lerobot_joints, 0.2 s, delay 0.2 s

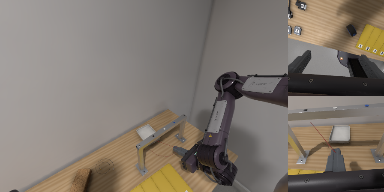R joints 68 34 -127 119 -70 -107 -165, 405 -169 119, 92 -10 -39, -10 -99 0, 0. L joints -23 129 27 116 -71 31 138, 424 321 344, 0 0 -100, 0 -100 0, 110. Torso joints 812. Base. Camera 245 194 671, 59 -60 -55, -73 -68 -4
{"right_j1.pos": 68.0, "right_j2.pos": 33.5, "right_j3.pos": -126.6, "right_j4.pos": 119.4, "right_j5.pos": -70.0, "right_j6.pos": -106.6, "right_j7.pos": -165.5, "right_grip.pos": 0, "left_j1.pos": -22.9, "left_j2.pos": 129.0, "left_j3.pos": 27.0, "left_j4.pos": 115.8, "left_j5.pos": -71.4, "left_j6.pos": 30.8, "left_j7.pos": 138.0, "left_grip.pos": 100, "t1.pos": 811.6, "forward.pos": 0.0, "left.pos": 0.0, "turn_left.pos": 0.0}

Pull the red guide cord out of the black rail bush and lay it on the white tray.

{"right_j1.pos": 67.9, "right_j2.pos": 33.6, "right_j3.pos": -126.6, "right_j4.pos": 119.5, "right_j5.pos": -69.9, "right_j6.pos": -106.7, "right_j7.pos": -165.5, "right_grip.pos": 0, "left_j1.pos": -22.9, "left_j2.pos": 129.0, "left_j3.pos": 27.0, "left_j4.pos": 115.8, "left_j5.pos": -71.4, "left_j6.pos": 30.8, "left_j7.pos": 138.0, "left_grip.pos": 100, "t1.pos": 811.6, "forward.pos": -0.1, "left.pos": 0.1, "turn_left.pos": 0.0}
